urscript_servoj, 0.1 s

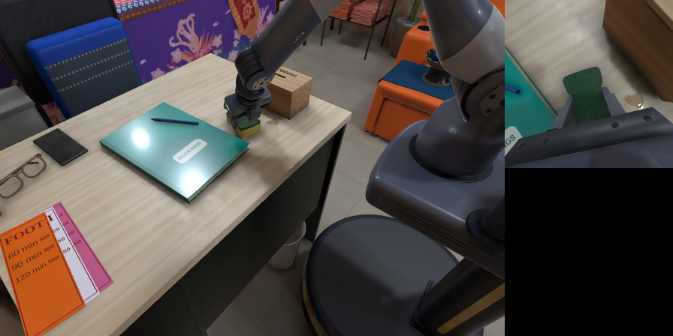R joints -26 49 93 134 -30 84, 538 148 772, 38 -21 -90, -34 -94 8, 50. Torso joints 443. Camera 69 631 1273, 47 -51 -72, -75 -66 -1
servoj([-0.4597, 0.8615, 1.6259, 2.3438, -0.5243, 1.4675])
rq_move(139)
set_torso([0.443])

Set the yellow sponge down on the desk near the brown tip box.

servoj([-0.4335, 0.8500, 1.6567, 2.3161, -0.4992, 1.4735])
rq_move(143)
